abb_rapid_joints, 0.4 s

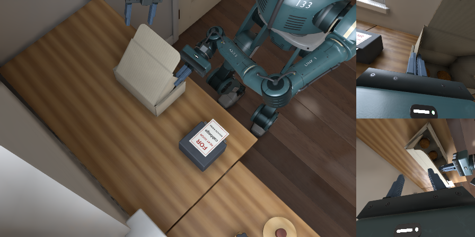R joints 108 62 -76 105 -86 94 -17, 480 -281 293, 41 12 -91, -82 48 -31, 62. L joints 81 -8 -107 96 5 -102 108, 489 -118 112, 98 -1 -21, 0 -100 1, 2. Torso joints 363. Base. Camera 899 273 1239, -26 -24 -93, -68 73 0
T_ROB_R: MoveAbsJ [108.0,61.7,-76.0,105.0,-85.7,94.4,-17.4], vmax, fine, tool0;
T_ROB_R: g_MoveTo 62.4;
T_ROB_L: MoveAbsJ [80.8,-8.2,-106.9,95.6,5.3,-102.2,108.5], vmax, fine, tool0;
T_ROB_L: g_MoveTo 2.0;
Set_torso [363.5];
Set_base [0.0,0.0,0.0];

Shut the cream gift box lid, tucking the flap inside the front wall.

T_ROB_R: MoveAbsJ [106.1,42.8,-79.9,96.2,-86.1,100.5,-29.6], vmax, fine, tool0;
T_ROB_L: MoveAbsJ [80.8,-8.3,-107.0,95.5,5.1,-102.3,108.6], vmax, fine, tool0;
T_ROB_L: g_MoveTo 0.3;
Set_base [0.1,-0.1,0.0];
